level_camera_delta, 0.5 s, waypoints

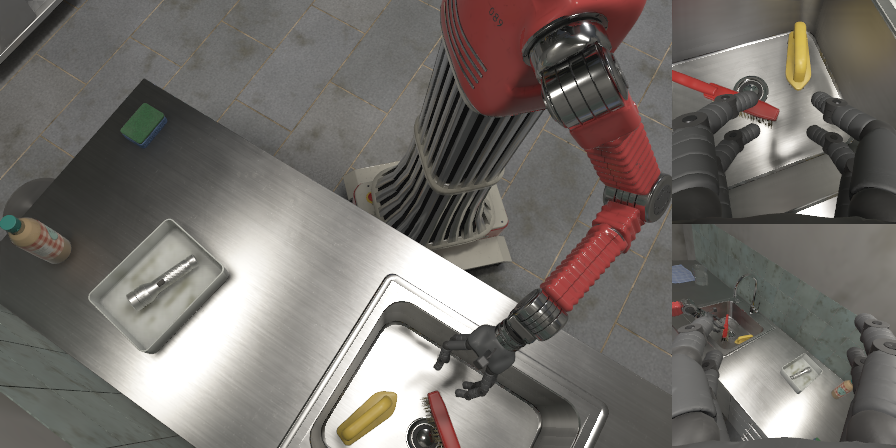R -102 534 674, 3 25 -97, -94 -33 -11, 126, tips 18 -74 147, 18 74 147, -18 74 147, -18 -74 147. L 242 1167 64, -54 74 -41, -60 0 80, 48, tips 19 32 147, 18 -32 146, -18 -32 147, -18 32 146. Camera 2107, 0 95 32, 100 0 0

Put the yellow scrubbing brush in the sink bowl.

R500500500 L559410467498500504501t500500500i500500500m500500500r500500500
